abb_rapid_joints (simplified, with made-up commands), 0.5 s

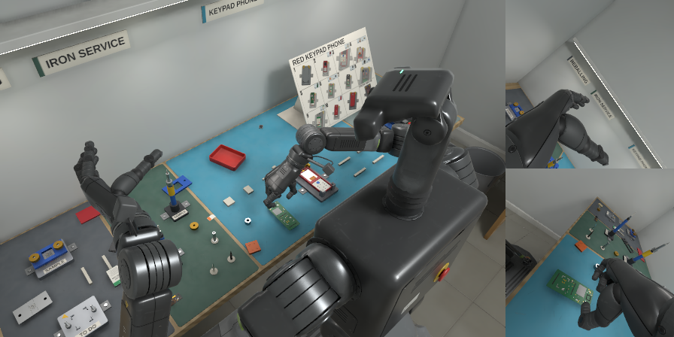R joints 53 43 -62 115 78 -66 -25, 370 -66 849, 1 0 -100, 7 100 0, 29, tips 16 16 109, 16 77 107, 6 44 73, -10 40 66, -21 39 59. L joints 20 55 47 141 68 -74 113, 361 341 1299, 70 -71 7, -72 -70 0, 96, tips 15 12 123, 21 -106 124, 4 -106 125, -13 -107 122, -28 -104 102. Torso joints 276. Base. Camera -148 469 1743, 54 -45 -71, -63 -78 1
T_ROB_R: MoveAbsJ [53.1,42.5,-62.2,115.5,77.9,-66.1,-24.6], v10, fine, tool0;
T_ROB_R: g_MoveTo 28.9;
T_ROB_R: Set_thumb [15.6,16.1,109.0];
T_ROB_R: Set_index [16.1,76.6,107.4];
T_ROB_R: Set_middle [5.9,43.5,73.5];
T_ROB_R: Set_ring [-10.0,39.9,65.6];
T_ROB_R: Set_little [-21.3,39.3,59.2];
T_ROB_L: MoveAbsJ [19.8,55.1,47.2,140.9,68.3,-73.9,113.0], v10, fine, tool0;
T_ROB_L: g_MoveTo 96.0;
T_ROB_L: Set_thumb [15.0,12.0,123.1];
T_ROB_L: Set_index [21.1,-105.6,124.2];
T_ROB_L: Set_middle [4.0,-106.2,125.3];
T_ROB_L: Set_ring [-12.6,-106.9,121.5];
T_ROB_L: Set_little [-28.1,-104.4,102.2];
Set_torso [276.1];
Set_base [0.0,0.0,0.0];

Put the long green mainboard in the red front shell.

T_ROB_R: MoveAbsJ [52.9,41.9,-62.9,115.0,77.9,-66.0,-25.5], v20, fine, tool0;
T_ROB_R: g_MoveTo 29.6;
T_ROB_R: Set_thumb [16.0,16.0,106.9];
T_ROB_R: Set_index [16.1,77.8,107.3];
T_ROB_R: Set_middle [6.5,43.6,73.4];
T_ROB_R: Set_ring [-10.1,40.0,66.3];
T_ROB_R: Set_little [-21.0,39.3,60.0];
T_ROB_L: MoveAbsJ [19.8,55.1,47.2,140.9,68.3,-73.9,112.9], v10, fine, tool0;
